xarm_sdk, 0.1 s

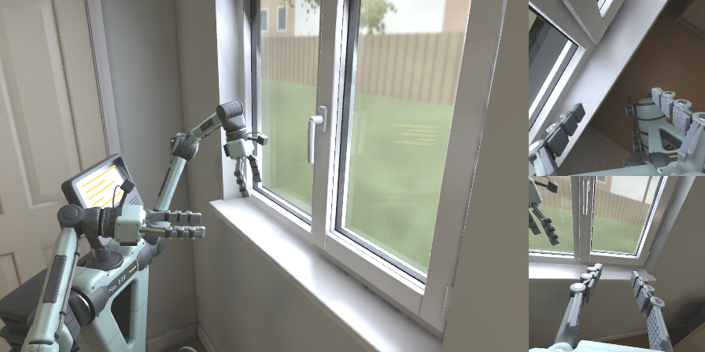R 417 -116 1307, 85 50 -17, 51 -86 -2, 56. L 456 215 1270, 27 0 -96, 0 -100 0, 116. Camera 762 -812 1686, -24 91 -33, 97 25 0
right.set_servo_cartesian([417.3, -115.8, 1306.7, -174.6, -80.2, 25.1])
right.set_gripper_position(409)
left.set_servo_cartesian([455.9, 215.4, 1270.3, -179.9, -15.5, 0.1])
left.set_gripper_position(850)

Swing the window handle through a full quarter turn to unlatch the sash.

right.set_servo_cartesian([435.5, -70.7, 1317.7, -176.2, -79.2, 26.8])
left.set_servo_cartesian([450.9, 215.1, 1269.3, -179.8, -21.7, 0.1])
